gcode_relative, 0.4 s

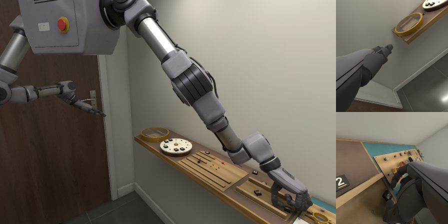R 30 -769 5, -26 -5 -96, -17 -98 10, 15, tips 16 25 108, 23 67 110, 5 43 74, -11 40 66, -27 37 59. L 241 239 108, 0 0 -100, -82 57 0, 29, tips 56 -104 75, 30 -143 96, 5 -153 102, -20 -145 97, -44 -123 85. Base. Camera -555 -583 466, 90 35 -28, 36 -93 0

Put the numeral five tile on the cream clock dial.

T1 G91 G1 X-0.3 Y0.1 Z-4.9 A0.0 B0.0 C0.0 S15.9
T2 G91 G1 X0.0 Y0.0 Z0.0 A0.0 B0.0 C0.0 S28.8
